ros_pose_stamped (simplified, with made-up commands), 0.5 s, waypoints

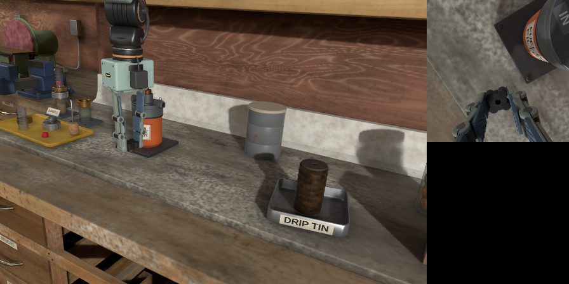R 477 265 59, 0 0 -100, 98 19 0, 30. Base. Camera 197 -452 342, 55 76 -35, 82 -57 6
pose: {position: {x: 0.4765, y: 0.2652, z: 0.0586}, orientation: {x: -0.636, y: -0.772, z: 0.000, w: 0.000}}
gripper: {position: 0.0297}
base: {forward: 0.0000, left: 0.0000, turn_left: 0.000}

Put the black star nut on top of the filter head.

pose: {position: {x: 0.4965, y: 0.2851, z: 0.1770}, orientation: {x: -0.359, y: -0.933, z: 0.001, w: -0.001}}
gripper: {position: 0.0000}
